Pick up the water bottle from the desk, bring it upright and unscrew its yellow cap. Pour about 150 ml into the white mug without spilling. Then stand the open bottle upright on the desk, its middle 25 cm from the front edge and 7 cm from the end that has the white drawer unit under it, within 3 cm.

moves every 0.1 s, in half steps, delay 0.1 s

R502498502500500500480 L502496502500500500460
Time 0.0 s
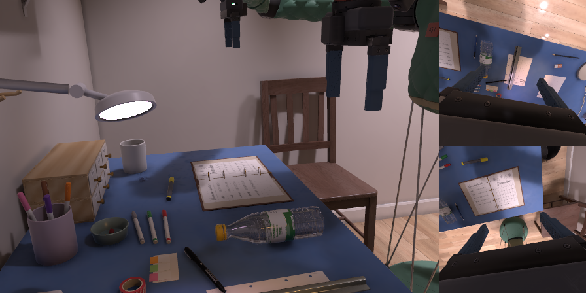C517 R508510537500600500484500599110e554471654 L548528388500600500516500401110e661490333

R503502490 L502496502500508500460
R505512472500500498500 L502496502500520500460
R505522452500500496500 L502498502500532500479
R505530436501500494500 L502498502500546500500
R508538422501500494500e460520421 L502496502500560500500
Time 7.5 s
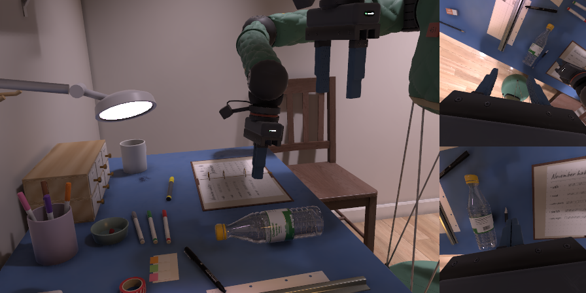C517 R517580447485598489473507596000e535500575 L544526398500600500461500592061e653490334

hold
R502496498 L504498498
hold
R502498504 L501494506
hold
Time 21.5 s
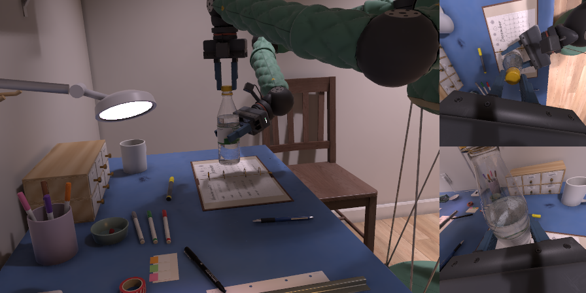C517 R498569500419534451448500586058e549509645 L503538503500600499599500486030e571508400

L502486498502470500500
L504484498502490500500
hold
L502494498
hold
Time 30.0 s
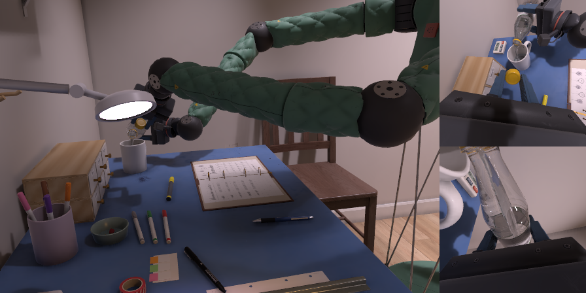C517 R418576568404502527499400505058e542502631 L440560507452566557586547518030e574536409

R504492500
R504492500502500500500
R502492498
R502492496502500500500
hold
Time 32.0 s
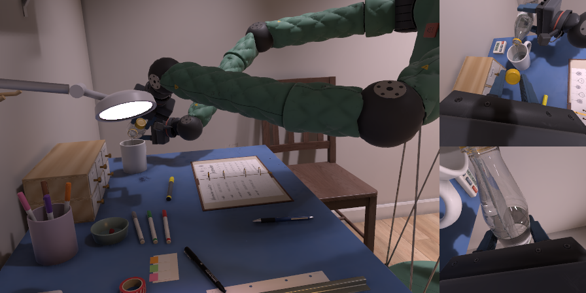C517 R418576568404502527500400507058e543503631 L440560507452566557586547518030e574536409

R502510496470500497500e501526492
R503506494468500499500e501524492
R503492492470500499500
R503482492476500497500
R503484494488500499500
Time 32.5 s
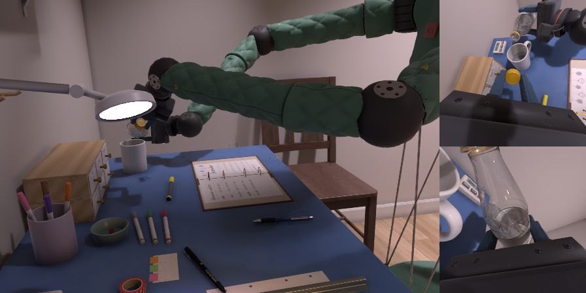C517 R418578567404512526497406535058e544506634 L440560507452566557586547518030e574536409

hold
hold
hold
hold
hold
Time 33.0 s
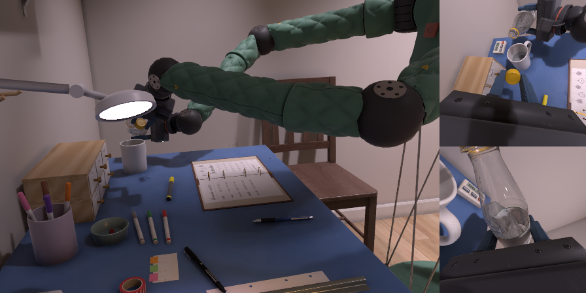C517 R418577566404513525497407538058e545506636 L440560507452566557586547518030e574536409

hold
hold
hold
hold
hold
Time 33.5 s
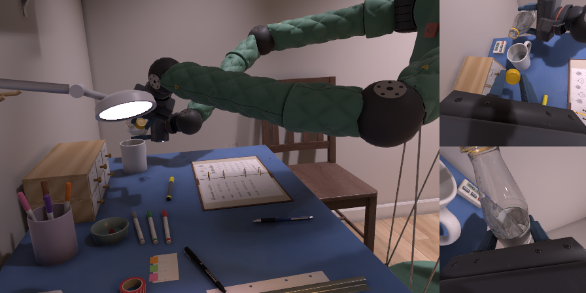C517 R418577566404513525497407538058e545506636 L440560507452566557586547518030e574536409

hold
R504494498
hold
hold
hold
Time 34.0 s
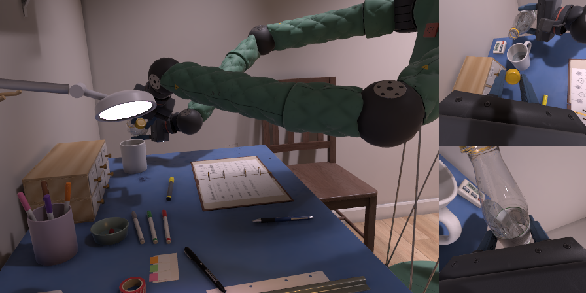C517 R418577566404513525497407538058e545506636 L440560507452566557586547518030e574536409

hold
hold
hold
R508490499494498499500 L509498491496502496500
R516484500486496499500 L516502480489502493500
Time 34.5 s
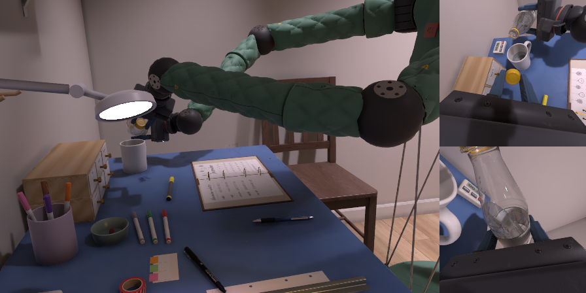C517 R418577566404514525497408538058e545506636 L440560507452567557586547518030e574536409

R522476500480494498500e508498519 L521504472483504490500
R528472501474492497500e511494527 L528508467479506486500
R532468499470490495500 L530510461476508481500
R534468500468490495500 L531512455472508481500
R534466500466490494500 L533512453472508481500
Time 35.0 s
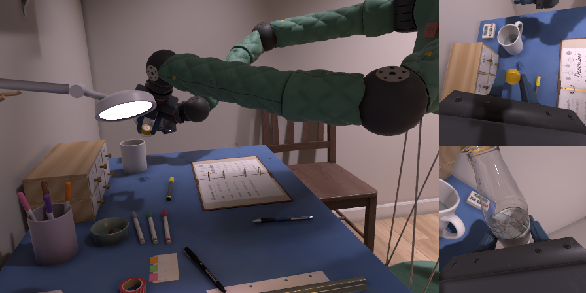C517 R425571567403522514490420559058e549502647 L446563499464581546592538505030e574530406

R538468500464488494500 L533510451472508479500
R542472498466488494500e526504543 L533510451472508479500
R549478497466490494500e526504539 L533510453472508481500e482466514
R557484494467490492500e528510539 L533512451472508481500
R563490495467490490500e532512542 L535508449472508481500
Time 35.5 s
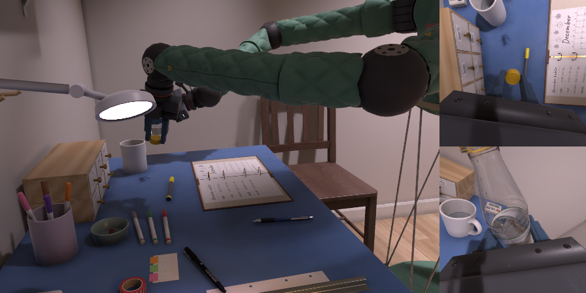C517 R438564566405530494478447582058e561502665 L455568484485597521598518489030e571519404

R569500493467490490500e534522540 L540518442470508479500
R575506492467488490500e536524540 L545526434472506481500
R577508492467488488500e536524538 L545538432481504488500
R581512490467490488500e540526540 L546554430489504491500
R581514490467490488500e540530536 L536570443494502495500
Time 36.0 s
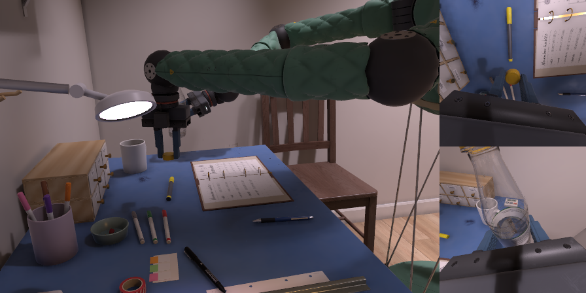C517 R458567564410535475466478592058e573506679 L467578467500600501598501481030e574517398

R579520492469490489500e539530532 L526580463
R569536495475492491500e532538521 L516582480
R555550496482494496500e521544508 L507572491
R537550496492496499500 L502558498
R522542498 L502542498
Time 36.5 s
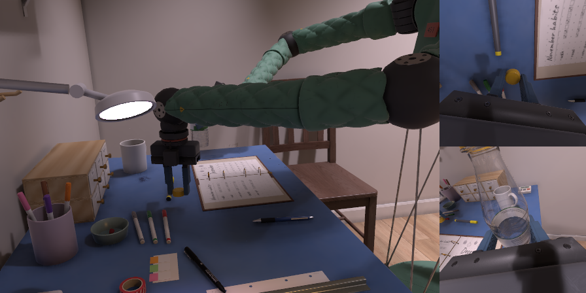C517 R474576563414534462459499591058e582513686 L470597462500600500598500481030e578525396

R512528497 L502526498
R506518499500500500500 L504516498
R502512498 L502510500
R502506498 L502506500
R502502500 L502502500
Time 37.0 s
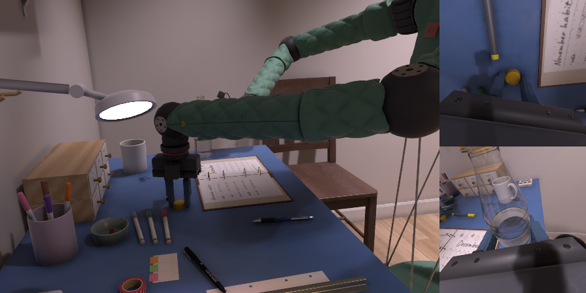C517 R476584563414534462459499591058e583519685 L470604462500600500598500481030e578529397

R502500500
hold
hold
hold
R502500498500500500539 L502500498500500500516
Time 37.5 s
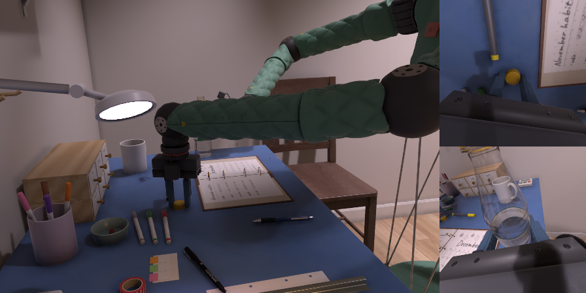C517 R476584563414534462459500591058e583519685 L470604462500600500598500481030e578529398

hold
R502500498
hold
hold
R512492503 L502486500
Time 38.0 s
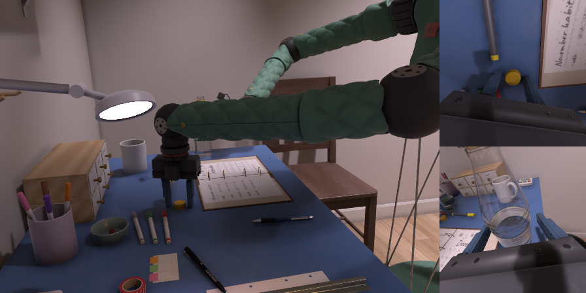C517 R476584563414534462459500591097e583519685 L470604462500600500598500481046e578529398

R521486508 L502474500
R537480516e511486513 L502456500
R550474519 L504442498
R564464527 L504422498
R573460532 L502410496e488462501
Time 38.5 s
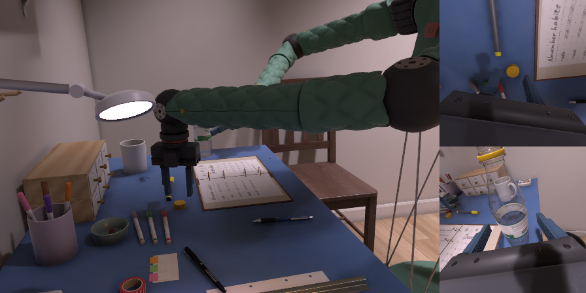C517 R487579568414534462459500591097e591515693 L470591462500600500598500481046e578524395

R571462530 L502414498e485462505
R562466527 L500426498e487472509
R546474519 L502446500e489482511
R533482513 L500458498
R519488506 L500476498
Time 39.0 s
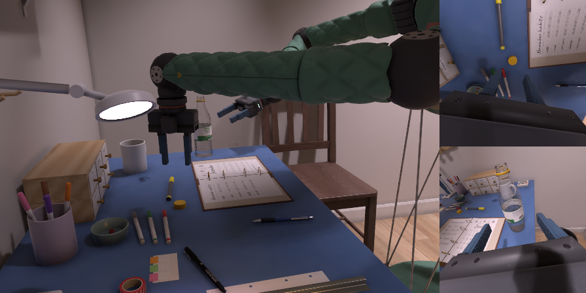C517 R502572574414534462459500591097e603509701 L470574462500600500598500481046e577516393

hold
R504496498
hold
hold
hold
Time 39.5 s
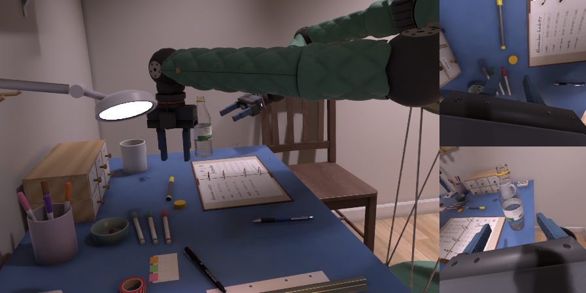C517 R502571575414534462459500591097e604509702 L470573462500600500598500481046e577515393

hold
hold
hold
hold
hold
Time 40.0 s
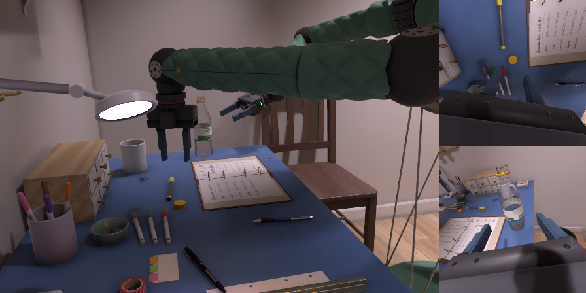C517 R502571575414534462459500591097e604509702 L470573462500600500598500481046e577515393

hold
hold
hold
hold
hold
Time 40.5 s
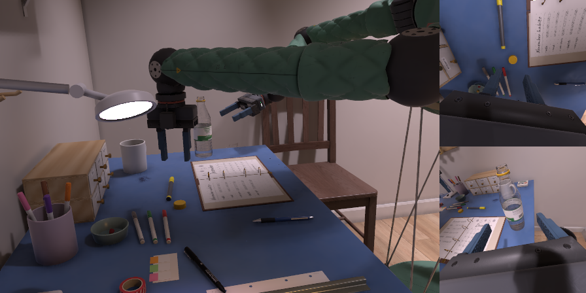C517 R502571575414534462459500591097e604509702 L470573462500600500598500481046e577515393

hold
hold
hold
hold
hold
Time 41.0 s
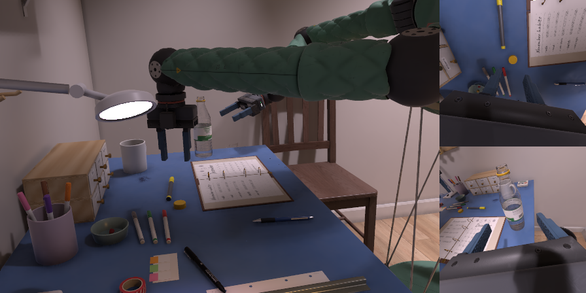C517 R502571575414534462459500591097e604509702 L470573462500600500598500481046e577515393

done
